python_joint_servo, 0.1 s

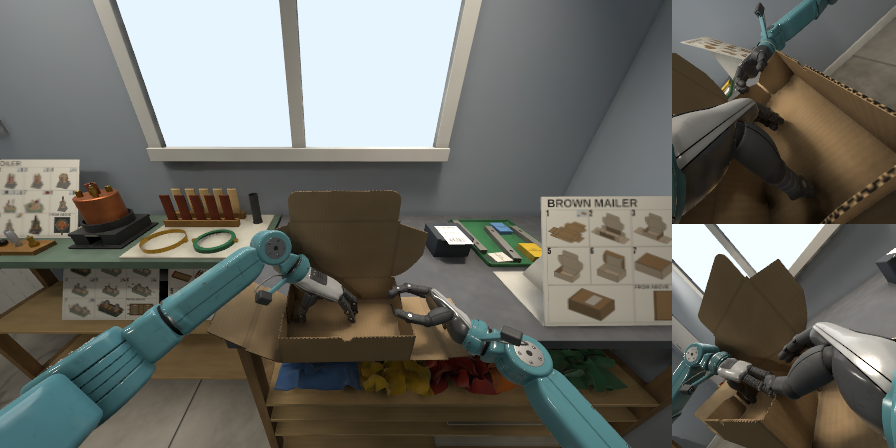R joints 24 32 -13 101 113 -37 10, 549 -132 877, -1 100 -4, 99 1 11, 36, tips 22 28 124, 20 77 126, 8 81 125. L joints 75 17 -54 76 81 -77 -43, 570 20 816, 1 -3 -100, -2 100 -3, 96, tips 16 10 122, 21 -106 124, 3 -107 126. Torso joints 180. Base. Head 0 29. Camera 214 1 1259, 88 0 -48, 0 -100 0
right.servo_j([0.420, 0.561, -0.233, 1.754, 1.967, -0.650, 0.167])
right.gripper.move(0.036)
right.move_thumb(0.022, 0.028, 0.124)
right.move_index(0.020, 0.077, 0.126)
right.move_middle(0.008, 0.081, 0.125)
left.servo_j([1.314, 0.298, -0.950, 1.329, 1.421, -1.341, -0.751])
left.gripper.move(0.096)
left.move_thumb(0.016, 0.010, 0.122)
left.move_index(0.021, -0.106, 0.124)
left.move_middle(0.003, -0.107, 0.126)
torso.move(0.180)
base.move(0.000, 0.000, 0.000)
head.move(-0.001, 0.501)

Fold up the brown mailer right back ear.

right.servo_j([0.417, 0.558, -0.239, 1.735, 1.966, -0.657, 0.166])
right.gripper.move(0.060)
right.move_thumb(0.016, 0.011, 0.125)
right.move_index(0.021, 0.085, 0.126)
right.move_middle(0.004, 0.087, 0.125)
left.servo_j([1.371, 0.301, -0.932, 1.370, 1.437, -1.406, -0.675])
left.move_thumb(0.017, 0.009, 0.122)
left.move_middle(0.002, -0.103, 0.126)
torso.move(0.179)
